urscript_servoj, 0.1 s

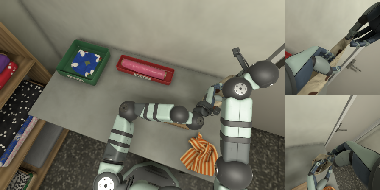R joints 148 -16 6 34 55 -81 17, 581 -112 405, 15 34 -93, 64 -75 -17, 0, tips 12 37 103, 17 46 105, 3 45 104, -11 42 102. L joints 95 11 115 100 51 63 24, 569 -123 321, 51 -86 -8, -86 -51 0, 25, tips 13 -21 105, 18 -58 106, 3 -58 105, -10 -59 102. Torso joints 591. Base. Camera 164 101 957, 38 15 -91, 35 -94 -1
servoj([2.5880, -0.2849, 0.0963, 0.5984, 0.9615, -1.4105, 0.3038]) # right
rq_move(255) # right
set_thumb([0.012, 0.037, 0.103]) # right
set_index([0.017, 0.046, 0.105]) # right
set_middle([0.003, 0.045, 0.104]) # right
set_ring([-0.011, 0.042, 0.102]) # right
servoj([1.6511, 0.1927, 2.0094, 1.7418, 0.8908, 1.0961, 0.4225]) # left
rq_move(176) # left
set_thumb([0.013, -0.021, 0.105]) # left
set_index([0.018, -0.058, 0.106]) # left
set_middle([0.003, -0.058, 0.105]) # left
set_ring([-0.010, -0.059, 0.102]) # left
set_torso([0.591])
set_base([0.000, 0.000, 0.0000])

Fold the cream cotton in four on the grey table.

set_thumb([0.014, 0.048, 0.098]) # right
set_index([0.017, 0.037, 0.101]) # right
set_middle([0.004, 0.044, 0.103]) # right
set_thumb([0.012, -0.021, 0.105]) # left
set_index([0.018, -0.058, 0.105]) # left
set_middle([0.003, -0.059, 0.105]) # left
set_base([0.000, 0.000, -0.0001])
